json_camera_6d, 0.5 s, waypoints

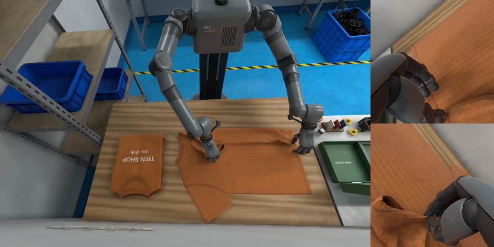R 156 178 950, 8 47 88, 37 80 -47, 0, tips 17 47 119, 25 60 124, 6 57 124, -13 53 121. L 609 127 929, 6 48 88, 2 -88 48, 31, tips 17 -23 124, 26 -70 124, 6 -70 124, -15 -70 121. Base. Camera 957, -8 -48 -87
{"right": {"position": [0.156, 0.178, 0.950], "rotation": [0.927, -0.360, 0.108, 0.367, 0.804, -0.467], "gripper": 0.000, "thumb": [0.017, 0.047, 0.119], "index": [0.025, 0.060, 0.124], "middle": [0.006, 0.057, 0.124], "ring": [-0.013, 0.053, 0.121]}, "left": {"position": [0.609, 0.127, 0.929], "rotation": [-0.998, 0.010, 0.061, 0.020, -0.878, 0.478], "gripper": 0.031, "thumb": [0.017, -0.023, 0.124], "index": [0.026, -0.070, 0.124], "middle": [0.006, -0.070, 0.124], "ring": [-0.015, -0.070, 0.121]}, "base": [0.000, 0.000, 0.000]}

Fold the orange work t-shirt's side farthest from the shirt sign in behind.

{"right": {"position": [0.156, 0.182, 0.947], "rotation": [0.927, -0.359, 0.107, 0.365, 0.804, -0.469], "gripper": 0.000, "thumb": [0.022, 0.074, 0.103], "index": [0.023, 0.037, 0.114], "middle": [0.006, 0.046, 0.118], "ring": [-0.013, 0.053, 0.121]}, "left": {"position": [0.605, 0.107, 0.906], "rotation": [-0.998, 0.011, 0.061, 0.020, -0.878, 0.478], "gripper": 0.031, "thumb": [0.017, -0.023, 0.124], "index": [0.026, -0.070, 0.124], "middle": [0.006, -0.070, 0.124], "ring": [-0.015, -0.070, 0.121]}, "base": [0.000, 0.000, 0.000]}
